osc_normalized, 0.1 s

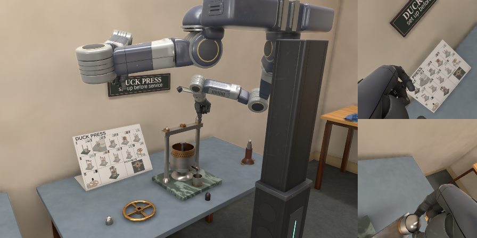R 510 -197 332, 0 -1 -100, 51 -86 0, 7, tips 5 32 122, 16 62 124, 6 45 63, -10 42 56, -22 42 51. L 503 256 527, 0 0 -100, -95 30 0, 29, tips 16 -17 107, 16 -77 108, 6 -44 74, -9 -40 66, -21 -39 60. Base. Camera -518 770 740, 75 -60 -28, -62 -78 2

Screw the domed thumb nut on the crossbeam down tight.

[-0.006, -0.012, -0.004, -0.002, -0.001, 0.027, 1.00, -0.025, 0.002, 0.005, -0.001, -0.015, -0.011, 0.000, 0.000, 0.000, 0.000, 0.000, 0.000, 0.000, 0.000, 0.000, -0.003, -0.003, 0.002, 0.000, 0.000, 0.000, 0.40, 0.000, 0.000, 0.000, 0.000, 0.000, 0.000, 0.000, 0.000, 0.000, 0.000, 0.000, 0.000, 0.000, 0.000, 0.000, -0.003, -0.001, 0.000]
